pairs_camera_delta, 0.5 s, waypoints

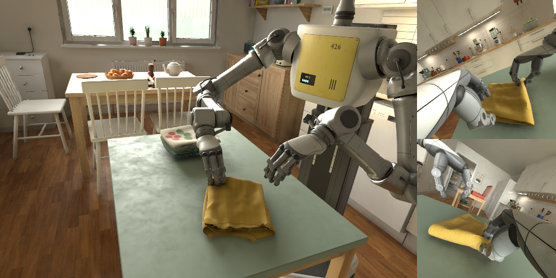R 34 125 821, 18 98 -2, 4 -2 -100, 5, tips 17 42 133, 25 63 135, 6 64 135, -11 59 131. L 189 102 745, -42 84 35, 74 9 66, 39, tips 14 -23 134, 25 -79 135, 7 -79 135, -11 -79 132. Camera 489, 5 -91 -41

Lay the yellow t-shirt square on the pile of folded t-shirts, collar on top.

R: position x=+14 y=-6 z=+17 rotation rx=+0.9 ry=+6.2 rz=+2.2 grip=-5 thumb thumb_x=+0 thumb_y=+7 thumb_z=-2 index index_x=-1 index_y=-6 index_z=-2 middle middle_x=+0 middle_y=-3 middle_z=-1 ring ring_x=+0 ring_y=-2 ring_z=+0 | L: position x=-1 y=-6 z=+21 rotation rx=-0.8 ry=-5.9 rz=-0.8 grip=-1 thumb thumb_x=+0 thumb_y=+0 thumb_z=+0 index index_x=+0 index_y=+1 index_z=+0 middle middle_x=+0 middle_y=+1 middle_z=+0 ring ring_x=+0 ring_y=+1 ring_z=+0
